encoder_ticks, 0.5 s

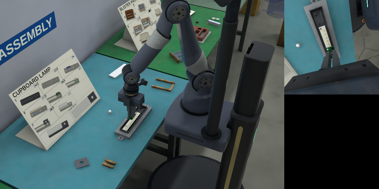R joints -38 27 116 1 37 127, 309 198 96, 0 1 -100, -100 0 0, 8. Torso joints 513. Base. Camera -289 1272 1204, 35 -69 -63, -89 -45 0
1616,2356,3368,2060,2465,3492,8,513,0,0,2048

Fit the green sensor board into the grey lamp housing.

1853,2374,3466,2052,2351,3265,6,513,0,0,2048
